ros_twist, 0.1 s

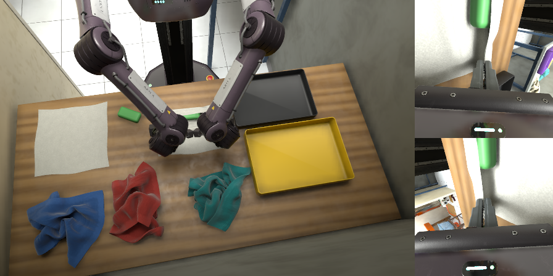R 408 -90 33, -70 0 -71, 71 -1 -70, 2. L 408 109 34, -71 0 -70, -70 0 71, 2. Base. Camera 838 -23 1012, -32 8 -94, 15 99 3

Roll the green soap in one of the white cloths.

right_twist: {linear: {x: 0.000, y: 0.000, z: 0.000}, angular: {x: 0.00, y: 0.00, z: 0.00}}
right_gripper: {position: 0.025}
left_twist: {linear: {x: 0.000, y: 0.000, z: 0.000}, angular: {x: 0.00, y: 0.00, z: 0.00}}
left_gripper: {position: 0.026}
cmd_vel: {linear: {x: 0.000, y: 0.000}, angular: {z: 0.00}}
